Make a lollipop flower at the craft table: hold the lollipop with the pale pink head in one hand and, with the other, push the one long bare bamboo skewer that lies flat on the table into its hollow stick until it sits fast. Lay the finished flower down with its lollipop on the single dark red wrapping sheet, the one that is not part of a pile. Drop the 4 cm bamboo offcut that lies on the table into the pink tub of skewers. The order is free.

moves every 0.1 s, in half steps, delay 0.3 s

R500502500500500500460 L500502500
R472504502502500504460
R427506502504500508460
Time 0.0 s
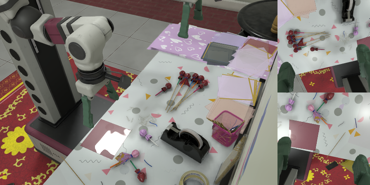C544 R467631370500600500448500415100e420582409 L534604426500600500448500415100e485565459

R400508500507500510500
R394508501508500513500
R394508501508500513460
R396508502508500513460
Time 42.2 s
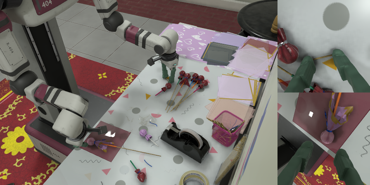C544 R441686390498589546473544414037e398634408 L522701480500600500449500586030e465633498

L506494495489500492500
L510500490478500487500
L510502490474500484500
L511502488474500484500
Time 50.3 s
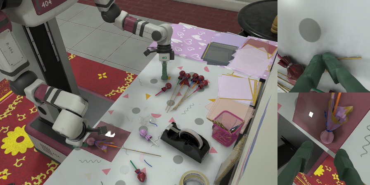C544 R441686390498589546473544414037e398634408 L518702482499595468503532595000e462632514

L503510517516492499500
L501510516516492502500
L501510516516494502500
L501510516516494502500
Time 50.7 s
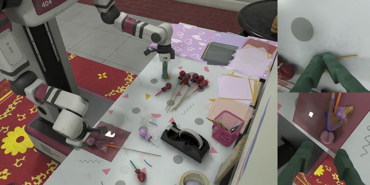C544 R441686390498589546473544414037e398634408 L519702485501597478498522597000e461633512

L501510516514492500500
L501510516513492502500
L499510512509496501500
L500508507
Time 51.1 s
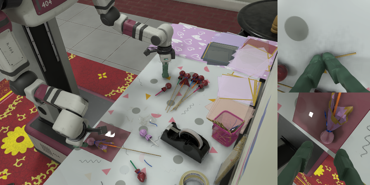C544 R441686390498589546473544414037e398634408 L519702487501599488493512599000e461633509

L499508502
L500506497
L501500496
L499490494
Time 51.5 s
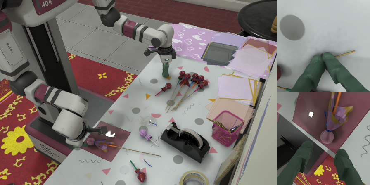C544 R441686390498589546473544414037e398634408 L519702488501600492491508599000e462633508

L500480497
L500478500
L502486501
hold
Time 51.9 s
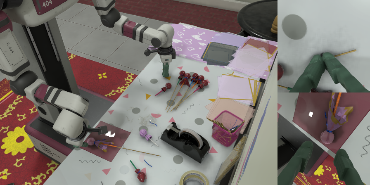C544 R441686390498589546473544414037e398634408 L519701488501600493491507599000e461633507

hold
hold
L499502502498478503513
L499502502497454505500
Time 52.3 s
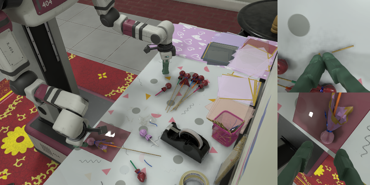C544 R441686390498589546473544414037e398634408 L519697487501600493491507599000e461633508

L500500503495446507500
L500500503495446507500
L499500504495446507500
L499500504495446507500
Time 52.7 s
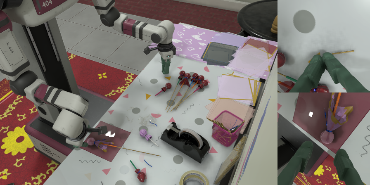C544 R441686390498589546473544414037e398634408 L519697488500600491464509593002e461633510

L499500504495446507500
L499502504495446507500
L498502503494446508500
L500500503494446508500
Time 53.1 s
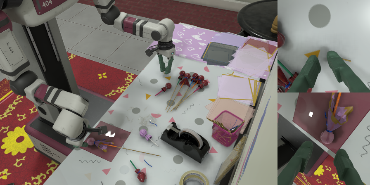C544 R441686390498589546473544414037e398634408 L519697489500599487433509574013e461632512

L500500503495446507500
L500500503495446507500
L499500504495446507500
L499500504495448507500
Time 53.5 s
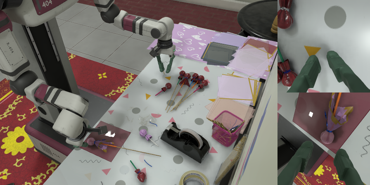C544 R441686390498589546473544414037e398634408 L519696489500599483408507540013e461632515

L500500503495448507500
L500502503495450507500
L500502503498468503500
hold
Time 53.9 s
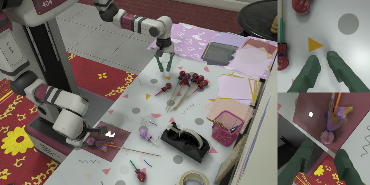C544 R441686390498589546473544414037e398634408 L519696490503598480400503500013e459632517

hold
hold
L497516508512500504500
L495526514523500506500
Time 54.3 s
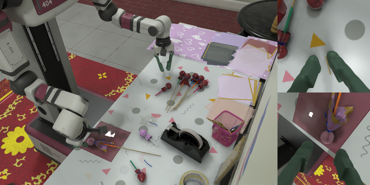C544 R441686390498589546473544414037e398634408 L519695491505598480402501480013e458631518

L496528512518502503500
L498524506507502500500
L499520502503500500500
L500516500502500501487
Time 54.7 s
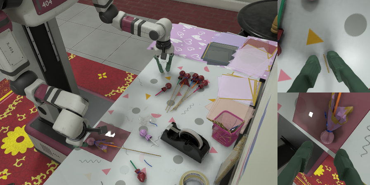C544 R441686390498589546473544414037e398634408 L518699493502600490402500481013e459632513

L500512500500500500500
L500512500
hold
L501514498
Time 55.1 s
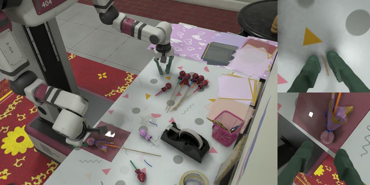C544 R441686390498589546473544414037e398634408 L518702493502600492402500481013e460633512

hold
hold
hold
L500510500
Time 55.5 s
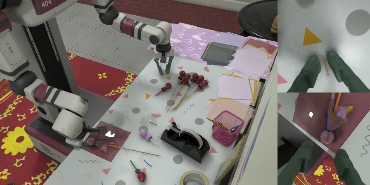C544 R441686390498589546473544414037e398634408 L518702493502600492402500481004e460633512

L491510499
L481510496
L470510494
L466510493
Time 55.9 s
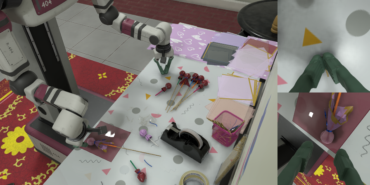C544 R441686390498589546473544414037e398634408 L518702493502600492402501481000e460633512

L478510497
hold
hold
L500504500500500500500
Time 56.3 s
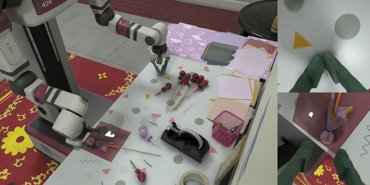C544 R441686390498589546473544414037e398634408 L514702492503600492402501481000e455633511

hold
hold
L500504500
hold
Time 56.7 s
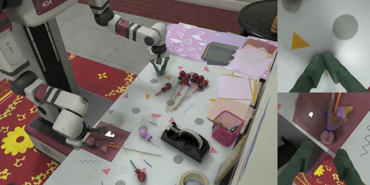C544 R441686390498589546473544414037e398634408 L514702492503600492402502481000e454633511

hold
L496506499499500502500
L491508499499498504500
L482508497
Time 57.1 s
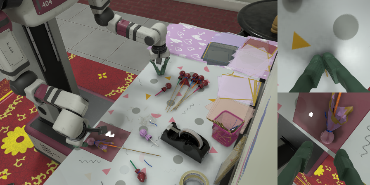C544 R441686390498589546473544414037e398634408 L514702492503600492402502481000e454633511

L473508496499500502500
L470508494
L472508495
L472508495
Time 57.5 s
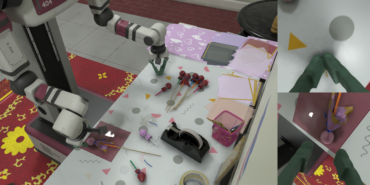C544 R441686390498589546473544414037e398634408 L512702491502600492402500480000e454633511

L472508495
L472508495
L472508495
L472508495
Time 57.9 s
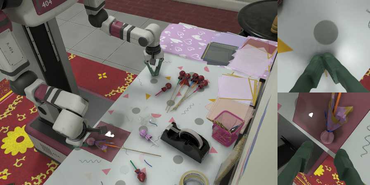C544 R441686390498589546473544414037e398634408 L506702490502600491402500481000e448634510

L472508495
L472508495
L471508496
L472508495
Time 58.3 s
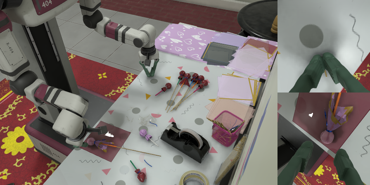C544 R441686390498589546473544414037e398634408 L500702489502600491402500481000e441633507

L473508496
L478508497
L482508497
hold
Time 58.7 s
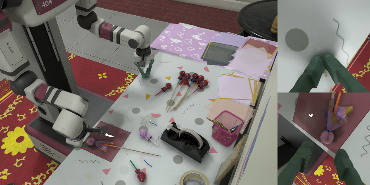C544 R441686390498589546473544414037e398634408 L495702488502600492402500481000e437633506

hold
L491508499497500500500
L485508497
L481508496496500502500
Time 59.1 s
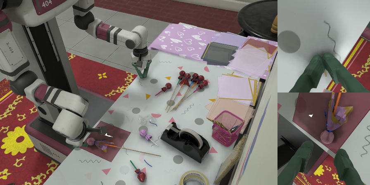C544 R441686390498589546473544414037e398634408 L492702488502600491402500481000e434632504

L482508495494500501500
L483508496494500501500
L482508497494500501500
L482508497
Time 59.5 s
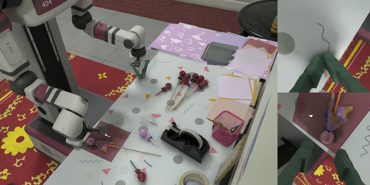C544 R441686390498589546473544414037e398634408 L489702487502599489402500481000e430632504

L485508497
L488508496
L490508497
hold
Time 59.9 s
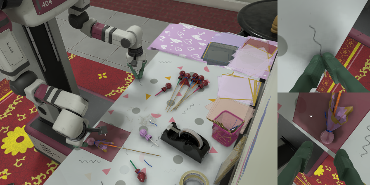C544 R441686390498589546473544414037e398634408 L486702486502599487402500481000e427631504

L496506499
hold
hold
L500504500
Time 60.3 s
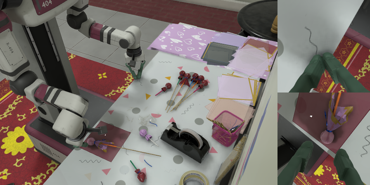C544 R441686390498589546473544414037e398634408 L485702486502599487402500481000e426630503

L500502500
L500500500
L500496500498500499513
L500490500
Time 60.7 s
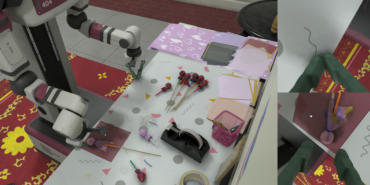C544 R441686390498589546473544414037e398634408 L485702486502599487402499481000e426630503

L500486500
L501482496
L501478491
L500486493
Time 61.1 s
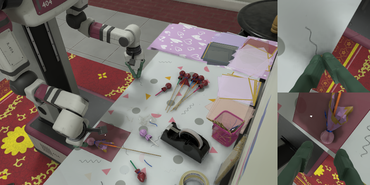C544 R441686390498589546473544414037e398634408 L485699486503599486402500481001e425630503

hold
hold
L498502503484492516500
L493500503468486529500
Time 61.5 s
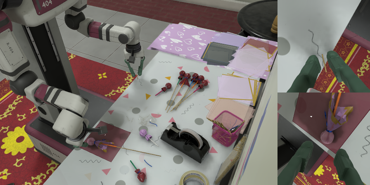C544 R441686390498589546473544414037e398634408 L485696485502599486402500481013e425630502

L492498504460484533500
L492498504460482533500
L492496504463480535500
L492496504465476536500
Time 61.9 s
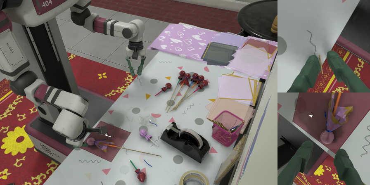C544 R441686390498589546473544414037e398634408 L484695485488594467405479475013e432630517

L494496505467472536500
L497496505469470534500
L497498505471468534500
L497498505473468535500
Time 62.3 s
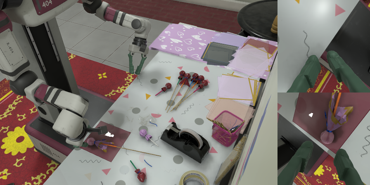C544 R441686390498589546473544414037e398634408 L482695486475579444418452469013e440627530

L498500506476466534500
L500502507480462532500
L498502506480462532500
L500502507480462532500
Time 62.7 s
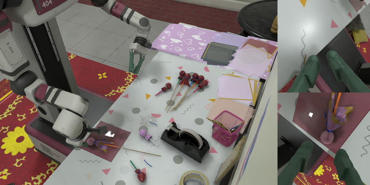C544 R441686390498589546473544414037e398634408 L481694487473558423442426465013e448623538

L501504506482460532500
L500506507484460530500
L500506507485458528500
L500508507486458530500
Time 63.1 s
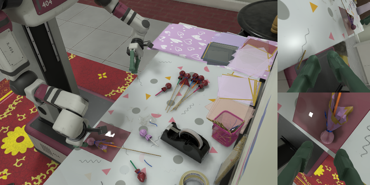C544 R441686390498589546473544414037e398634408 L481694489489538408478409465013e451623539

L500510507488458531500
L501510508486458530500
L500512510489456526500
L500512510490454525500
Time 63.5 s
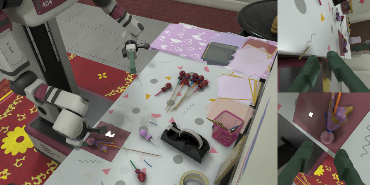C544 R441686390498589546473544414037e398634408 L481694490509529405505404472013e450623538

L500512510490454525500
L500514510493454524500
L501514513493452524500
L499512512492456521500
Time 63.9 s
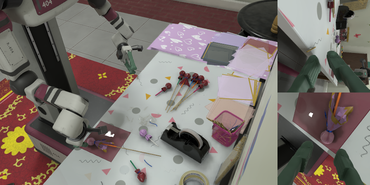C544 R441686390498589546473544414037e398634408 L481696492540525412535407489013e443624536

L500510507495474514500
L500506503
L500504500500498500500
hold
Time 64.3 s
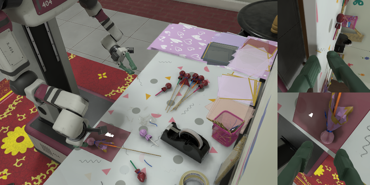C544 R441686390498589546473544414037e398634408 L481698494559529425550413506013e435623536

hold
L506512495500500500497
L514518488
L515516486
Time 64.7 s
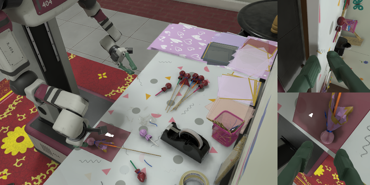C544 R441686390498589546473544414037e398634408 L481698494560529426550414507013e434623535

L510514490
L506512492
L506512492
hold
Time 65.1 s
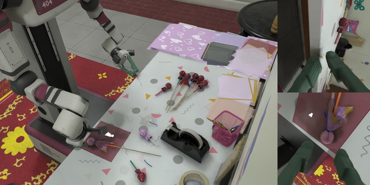C544 R441686390498589546473544414037e398634408 L484700491561529426550414507010e438625533

hold
hold
L500504503500502500490
hold
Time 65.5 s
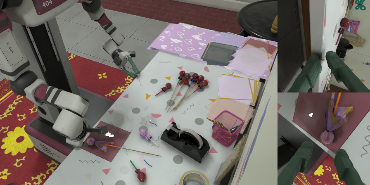C544 R441686390498589546473544414037e398634408 L485701490561529426550414507010e439626531

hold
L500506500
hold
hold
hold
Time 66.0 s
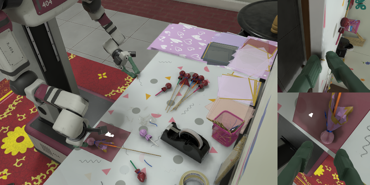C544 R441686390498589546473544414037e398634408 L485701491560529425550414507009e439626532

hold
hold
hold
hold
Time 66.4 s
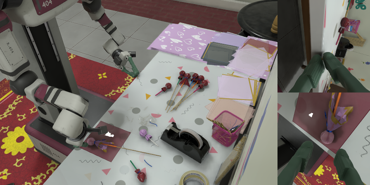C544 R441686390498589546473544414037e398634408 L485701490560529425550414507001e439626531

hold
hold
hold
hold
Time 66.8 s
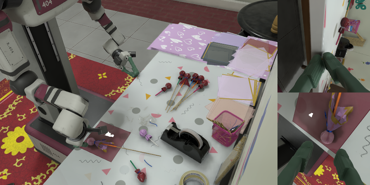C544 R441686390498589546473544414037e398634408 L485701490560529425550414507000e439626531

L499506502
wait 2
R488504499500500497500 L499486502
R476504500499498494500 L498464503
R471504499499498492500 L505452503502502497500
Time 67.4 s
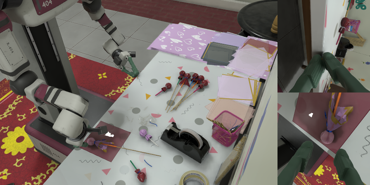C544 R441686390498589546473544414037e398634408 L485702491560529425550414507000e440626531

R474504499499498492500 L519450501506504492500
R475502497499498492500 L551450494515510486500
R475500494497498490500 L577452488522516479500
R476496493497498490500 L588454486526520477500
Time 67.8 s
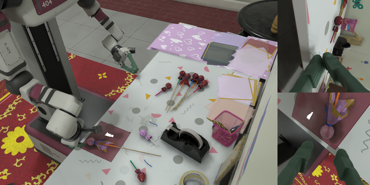C544 R437686390501589545475544414037e393634409 L485695491560530425550413505000e431622537

R478492489497498490500 L591454486526520477500
R482488487497500493500 L591456486526518477500
R484486484498502496500 L592456484526518477500
R490484483 L592454481527518475500
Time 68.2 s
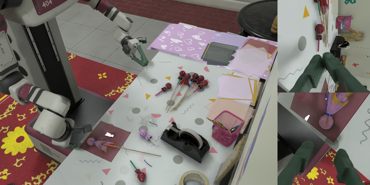C544 R431685388507590543480544412037e383633409 L502682489554534423535408483000e436617546

R493484483497500498500 L591454476527518475500
R498482482 L586458468528518474500
R501482481498500496500 L584460461530520472500
R503482482 L577462449530522475500
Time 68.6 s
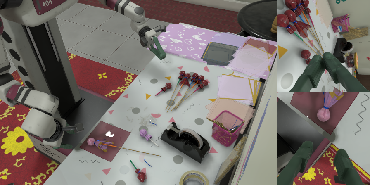C544 R428682385510590542481543412037e378632406 L520673485549540423517408463000e444617547

R503482482498502499500 L572464440532524476500
R504480481498502499500 L562466429532526479500
R503480482498500499500 L554468420534526480500
R503482482497500498500 L544472416533526481500
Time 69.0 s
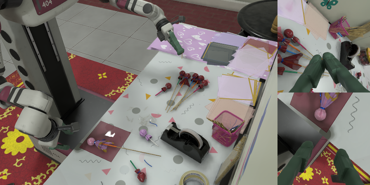C544 R427677381512591540482541411037e375631401 L538662476545547424491418444000e457621541

R503482482 L536474411530526482500
R503482482500502497500 L530478406529526484500
R503482482500502497500 L524480404529526484500
R504482483498500496500 L520480402529524484500
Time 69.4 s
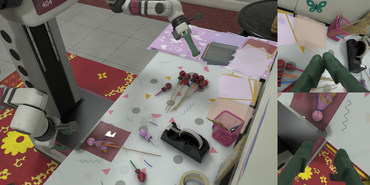C544 R428672377514592537482539410037e372629394 L551654457538560430464439429000e475628518

R504482483497500498500 L520482402528524485500
R503482482 L520482402528524485500
R504480481498502499500 L520480402527524482500
R503480482498502496500 L519480403527524482500
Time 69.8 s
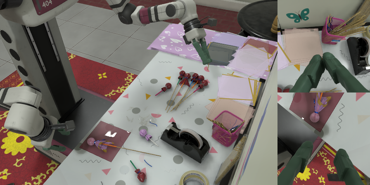C544 R429668374515592536482539410037e370627389 L556650438533569436446458427000e483627498

R503482482 L519480403528524485500
R503482482498500499500 L520480402526524484500
R504484483497500498500 L520482409524522483500
R501490491 L514490446515512489500
